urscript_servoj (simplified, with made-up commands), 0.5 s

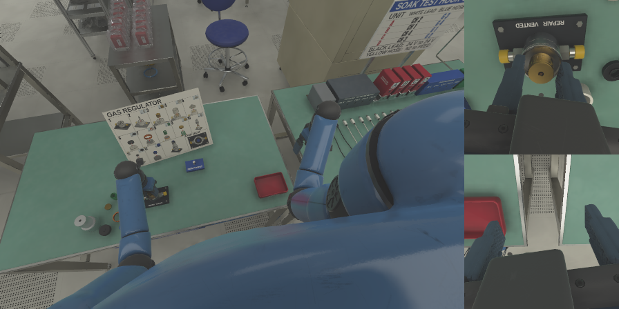R joints 43 11 100 0 -111 -43, 385 -496 177, 0 0 -100, 0 -100 0, 94. L joints -3 8 84 0 -92 159, 488 194 72, 0 0 -100, 41 91 0, 38. Torso joints 828. Base. Camera 91 -25 916, 45 -19 -87, -39 -92 0
right: servoj([0.7427, 0.1876, 1.7446, -0.0002, -1.9324, -0.7427])
right: rq_move(0)
left: servoj([-0.0541, 0.1458, 1.4675, -0.0014, -1.6098, 2.7691])
left: rq_move(152)
set_torso([0.828])
set_base([0.000, 0.000, 0.0000])

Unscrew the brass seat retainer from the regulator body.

left: servoj([-0.0520, 0.1440, 1.4707, 0.0012, -1.6115, 1.6793])
